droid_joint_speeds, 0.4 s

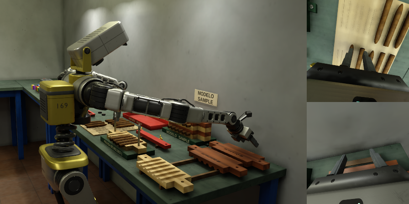R joints 78 34 -88 38 -99 30 8, 744 -369 938, 76 0 -65, 0 -100 0, 70. L joints 104 68 -118 103 -82 84 -148, 378 355 923, -19 0 -98, 0 100 0, 30. Torso joints 430. Base. Camera -404 -1316 1400, 52 83 -19, 85 -53 3

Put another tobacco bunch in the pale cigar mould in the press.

[0.00, 0.00, 0.00, 0.01, -0.01, 0.00, 0.01, 0.37, -0.02, 0.06, 0.00, -0.07, -0.02, 0.01, -0.12, 0.72, 0.000, 0.000, 0.000, 0.000]
